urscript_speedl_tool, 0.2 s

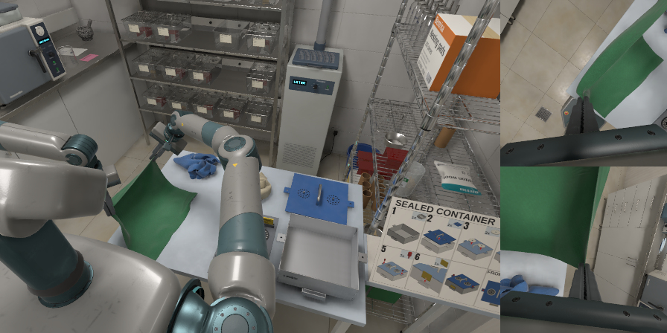R -377 750 868, -60 79 16, -76 -62 20, 2. L -452 750 591, 0 100 0, 86 0 51, 3. Base. Camera 912, 1 68 74, 100 -2 0

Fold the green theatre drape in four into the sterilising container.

speedl(in_tool([0.008, -0.069, -0.014, -0.04, 0.01, 0.00]), a=5) # right
rq_move(249) # right
speedl(in_tool([-0.043, 0.034, 0.034, 0.00, 0.00, 0.00]), a=5) # left
rq_move(249) # left
set_base([0.000, 0.000, 0.00])
